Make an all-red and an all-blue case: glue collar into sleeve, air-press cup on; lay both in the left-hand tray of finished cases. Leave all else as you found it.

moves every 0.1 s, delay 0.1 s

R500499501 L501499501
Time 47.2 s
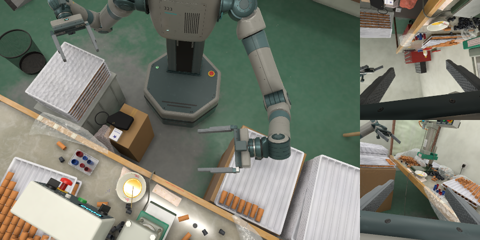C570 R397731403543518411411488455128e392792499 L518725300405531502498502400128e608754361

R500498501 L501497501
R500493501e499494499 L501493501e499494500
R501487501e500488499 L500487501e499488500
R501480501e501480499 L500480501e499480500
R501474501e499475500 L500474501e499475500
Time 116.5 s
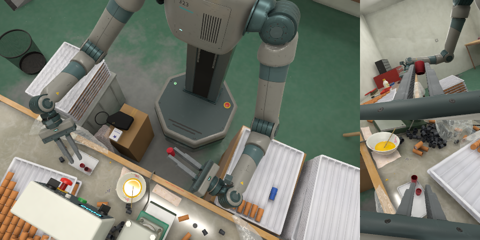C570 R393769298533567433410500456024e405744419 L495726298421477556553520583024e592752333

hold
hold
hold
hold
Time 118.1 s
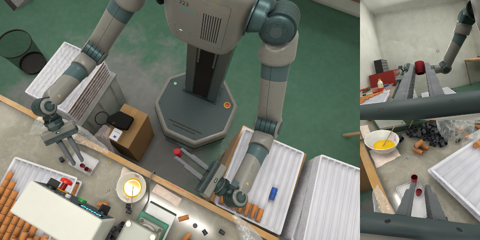C570 R394774296533567433410500456024e407745416 L500725297422470554555507583024e594753334

R504516494
R503511497
Re505502495
hold
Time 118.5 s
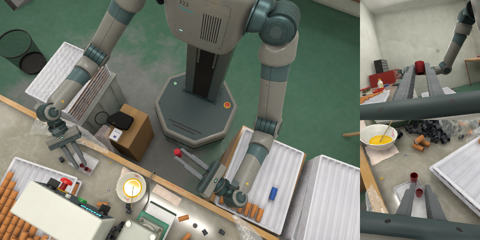C570 R395780293533567433410500456024e409746415 L500725297422470555555507583024e594753334

hold
hold
hold
hold
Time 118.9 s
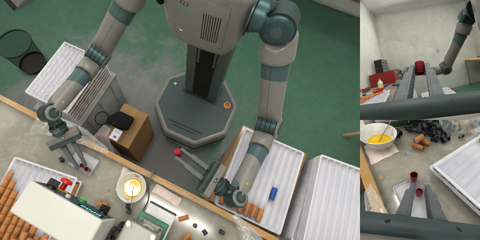C570 R395780293533567433410500456024e410746415 L500725297422470555555507583024e594753334

hold
R501499501500500500476
hold
hold
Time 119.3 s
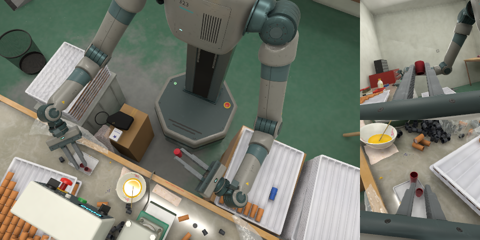C570 R395780293533567433410500456018e410746415 L500725297422470554555507583024e594753334

hold
hold
R500494501
R500488501
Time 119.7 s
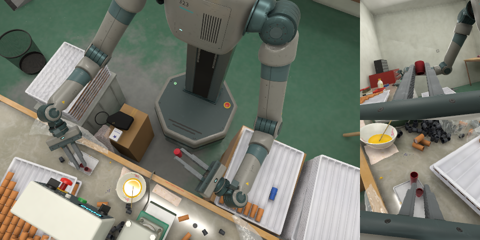C570 R395780293533567433410500456018e410746415 L500725297422470555555507583024e594753334

R501478500
R503470499
R512467496
R523468491501501501500
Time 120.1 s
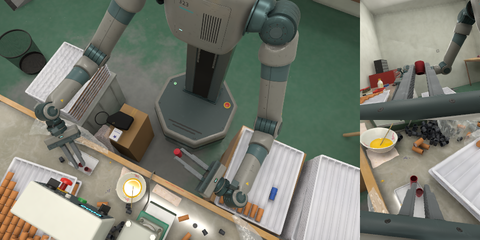C570 R395775293533567433410500456018e408745415 L500725297422470555555507583024e594753334

R539474484e512504482
R552479477502502501500e521508476
R561484473502502501500e528510472
R566487472501503500500
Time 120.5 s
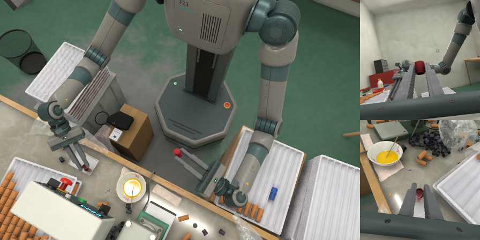C570 R406766289531568434410500457018e410746411 L500725297422470555555507583024e594753334

R567492471500503500500
R568496471499503499500
R567499471498503499500e541512474
R563501473e543511476
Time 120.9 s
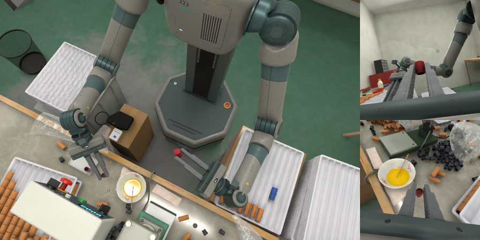C570 R428763279529569433408500460018e421749402 L500725297422470555555507583024e594752334

R552502478498502500500
R538501484498501500500
R521500492
hold
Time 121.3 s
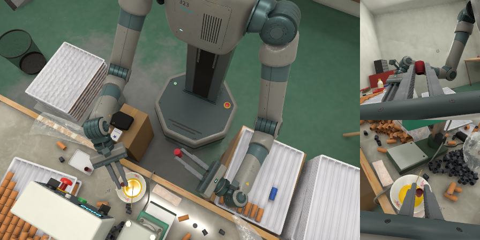C570 R447764271527567431407500463018e434752395 L500725297422470555555507583024e594752334

R502499500
hold
hold
R500505501
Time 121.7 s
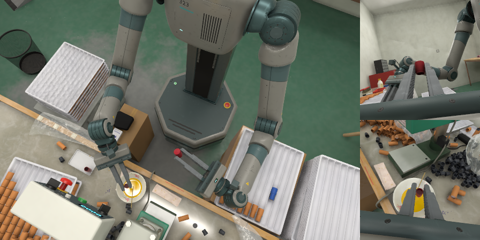C570 R449764270528567431407500463018e435753395 L500725297422470554555507583024e594753334

R500512501
R500524501
R500531501500501500500
R500533501
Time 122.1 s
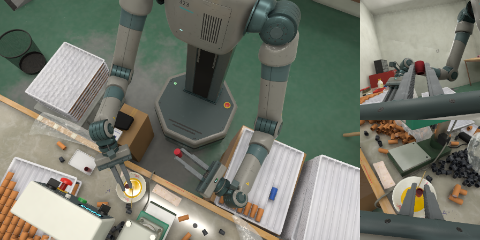C570 R449768270528567431407500463018e436753396 L500725297422470554555507583024e594753334

R500530502
R500521501
R500514502
hold
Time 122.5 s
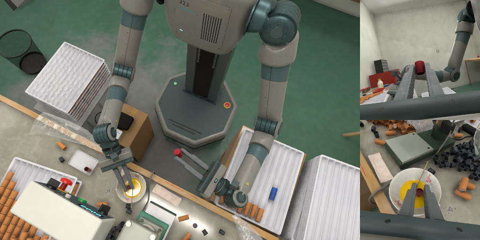C570 R449779270527567431407500463018e437755399 L500725297422470554555507583024e594752334

hold
hold
hold
R500494501
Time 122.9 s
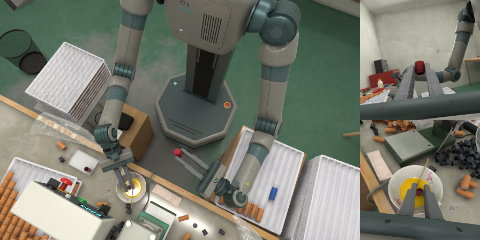C570 R449780270527567431407500463018e437755399 L500725297422470554555507583024e594752334

R500487501
R500475500e498496492
R499466501e496494489
R494462504501500500500e492492488
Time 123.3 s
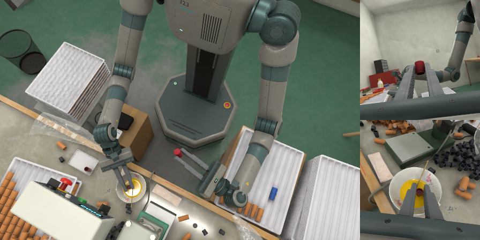C570 R449775270527567431407500464018e437754398 L500725297422470554555507583024e594752334

R486464509503500501500e485490489
R470472517506500502500e475488493
R456480525509501503500
R444488531512502504500
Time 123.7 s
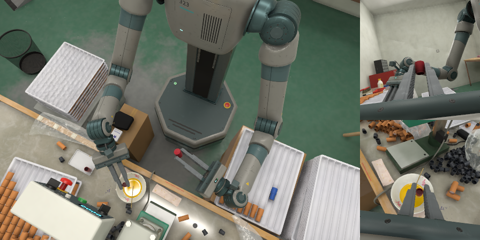C570 R445765272526569433407500464018e433752396 L500725297422470554555507583024e594752334

R438495535514502505500
R435500537514502505500e460480506
R435506538514502505500e463481509
R437510537514502505500e467482510
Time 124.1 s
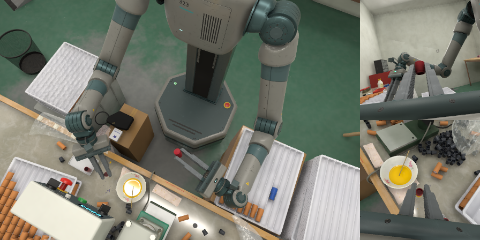C570 R425763283521579443406500466018e419746397 L500725297422470554555507583024e594753334

R441512535513502505500e469483509
R452510528511501504500
R465507521508501503500
R480503512
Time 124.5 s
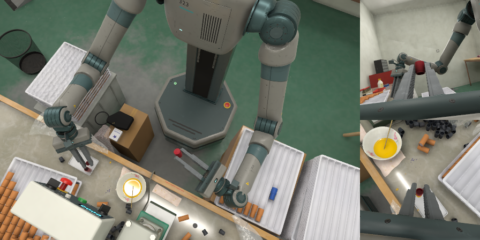C570 R403767295515588456405500468018e407740401 L500725297422470554555507583024e594753334

hold
hold
hold
hold
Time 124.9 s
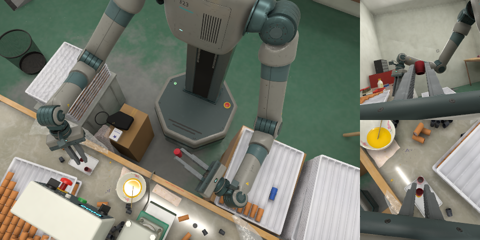C570 R400767297514590458405500468018e406739402 L500725297422470555555507583024e594753334

R503500495
R505501489
R507502482
R508503479
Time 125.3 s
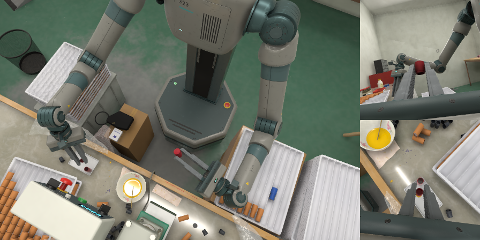C570 R400768295514590458405500468018e406739401 L500725297422470555555507583024e594753334

R507504480
R506504484
R504504489
R502502493
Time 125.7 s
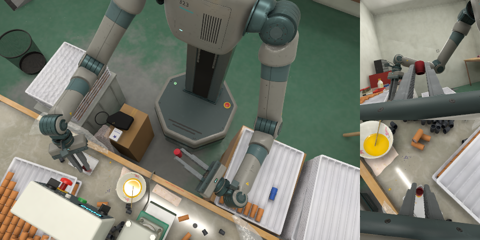C570 R403769289514590459405500468018e408738395 L500725297422470554555507583024e594753334

R502501496498500499500
R502500497496500499500
R502500499491500497500e507511512
R501499501486500496500
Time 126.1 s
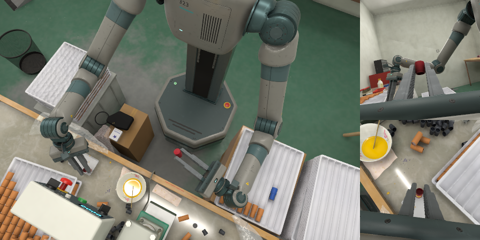C570 R403770286514589457405500468018e409738394 L500725297422470555555507583024e594753334

R500499502483500495500
R499499503483500495500
R499499503485500495500
R499501503487500495500
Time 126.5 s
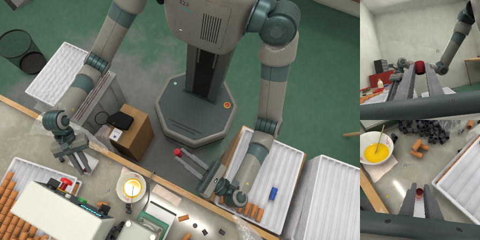C570 R403770286519580443405500468018e412744403 L500725297422470555555507583024e594753334

R499502504488500496500
R499504506489500496500
R499504506492500498500
R499505504
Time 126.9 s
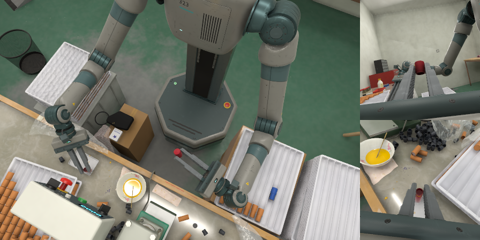C570 R403771287523570432405500468018e414748411 L500725297422470554555507583024e594752334

hold
hold
hold
hold
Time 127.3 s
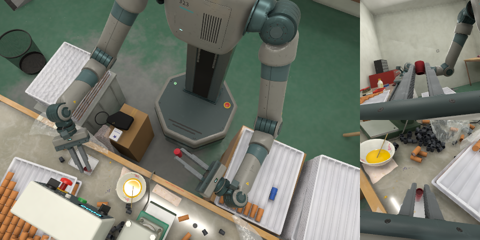C570 R403772288524567429405500468018e415749413 L500725297422470554555507583024e594752334

hold
hold
hold
hold
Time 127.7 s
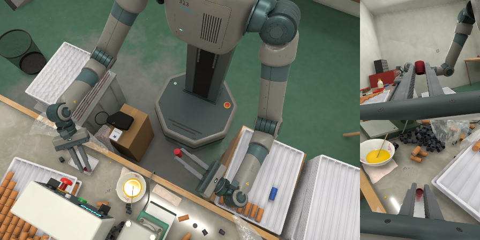C570 R403772288524567429405500468018e415749413 L500725297422470555555507583024e594752334

hold
R501501501500500500510
R501501501500500500504
R501499501
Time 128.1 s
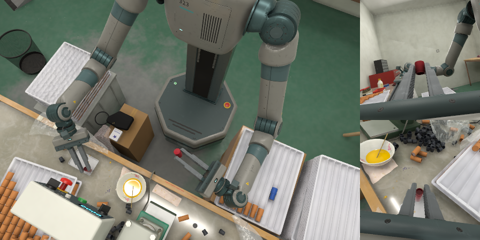C570 R403773288524567429405500468027e415749413 L500725297422470555555507583024e594753334

R500495501
R500492501
R500490501
R500490501
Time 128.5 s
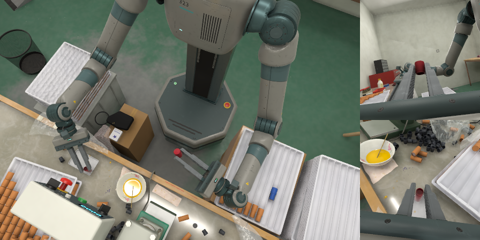C570 R403772288524567429405500468022e415749413 L500725297422470555555507583024e594753334

hold
hold
hold
R501499501500500500490
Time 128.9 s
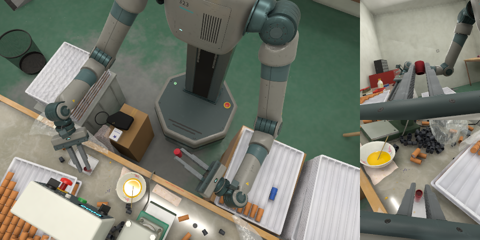C570 R403770289524567429405500468022e414749413 L500725297422470555555507583024e594752334

hold
hold
hold
hold
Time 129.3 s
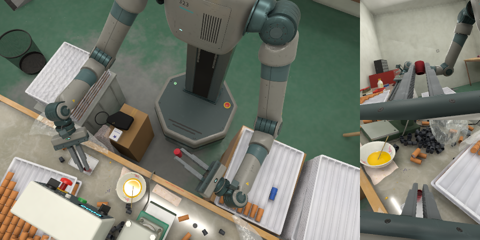C570 R403770289524567429405500468012e414749413 L500725297422470555555507583024e594752334

R500501500
R500503501
R500508501
R500512502e506504499
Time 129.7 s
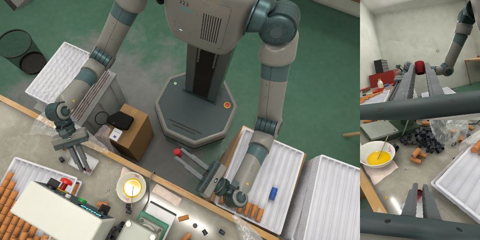C570 R403770288524567429405500468012e414749413 L500725297422470554555507583024e594752334

R500517503
R500522504
R501524504
R501523503
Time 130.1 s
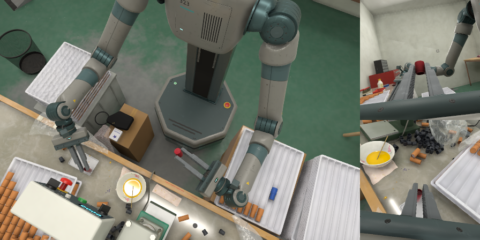C570 R402771288524565428405499468012e415750414 L500724297422470555555508583024e594752334

R502518503
R502510502
R502504501
R502498501
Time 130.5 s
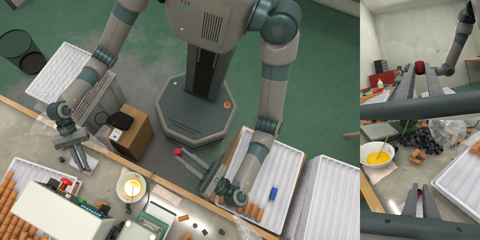C570 R402771289524564427405499468012e415750414 L500725297422470555555507583024e594753334

R502496501
R501496502502500500512
hold
hold
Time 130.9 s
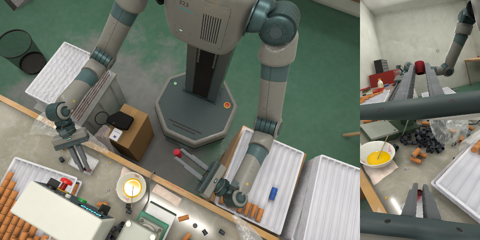C570 R403771288524566429405500468014e414749413 L500725297422470554555507583024e594753334

hold
hold
R501502501
R500506501498500500500
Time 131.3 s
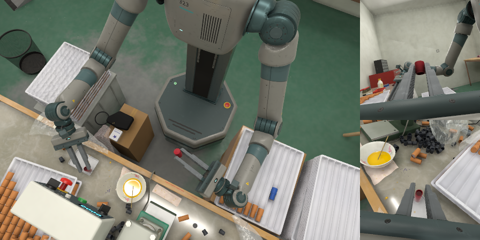C570 R403770289524567429405500468024e414749413 L500725297422470554555507583024e594753334

R500513502497500499500
R499518503495500499500
R500522504495500498500e513509509
R500523504494500498500
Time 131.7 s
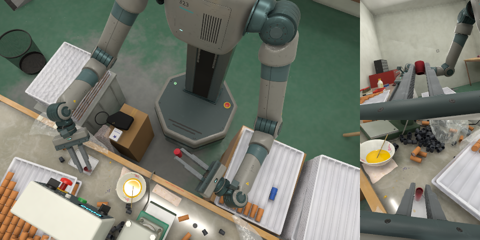C570 R402774289525565428405500468024e415750415 L500725297422470554555507583024e594753334

R500520503495500499500
R500516503496501499500
R500509502
hold
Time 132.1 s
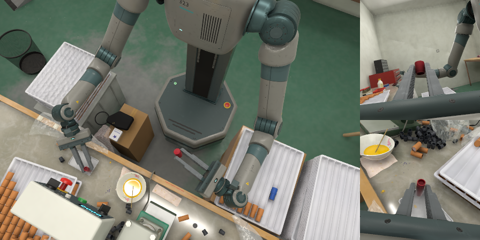C570 R402781290526559424405500468024e420753418 L500725297422470554555507583024e594753334

hold
R500500501
hold
hold
